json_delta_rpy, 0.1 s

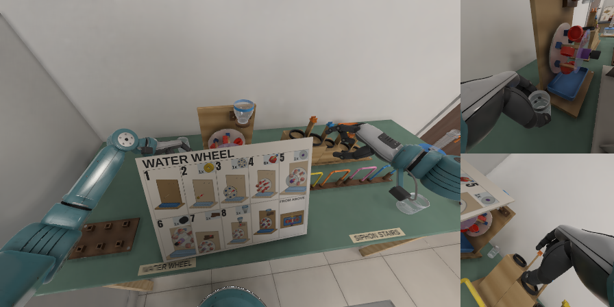R 488 -355 981, 63 31 -71, 63 31 71, 38, tips 15 10 124, 15 83 125, 7 44 74. L 576 115 837, -28 -48 -83, -86 51 0, 36, tips 16 -19 124, 21 -70 125, 4 -71 125. Base. Head -6 46. Camera 177 -8 1293, 69 -7 -72, -10 -99 0

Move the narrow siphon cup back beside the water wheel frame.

{"left": {"position": {"x": -8.0, "y": 0.1, "z": -3.4}, "grip": 0.22}}
